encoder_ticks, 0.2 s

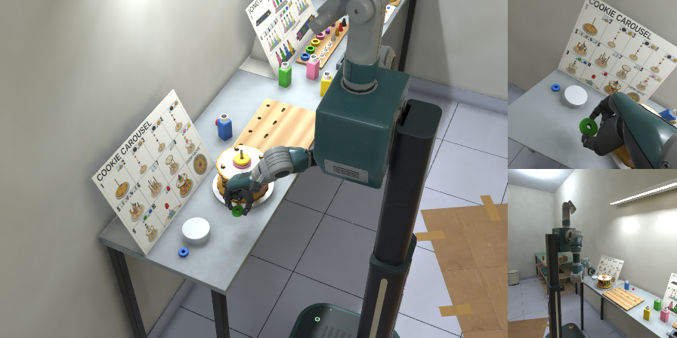R joints -9 16 -41 120 -15 -70 53, 357 21 105, 1 20 -98, 100 -5 0, 17, tips 15 24 124, 15 68 125, 6 44 67, -10 40 59, -21 40 54. Torso joints 869. Base. Camera -202 1114 1530, 29 -63 -72, -92 -40 -2
1947,2233,1577,3418,1876,1246,2653,17,15,24,124,15,68,125,6,44,67,-10,40,59,-21,40,54,869,0,0,2048

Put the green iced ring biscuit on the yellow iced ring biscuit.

1974,2257,1611,3509,1939,1155,2616,2,16,30,123,16,61,123,6,44,64,-10,41,57,-21,41,52,869,0,0,2048
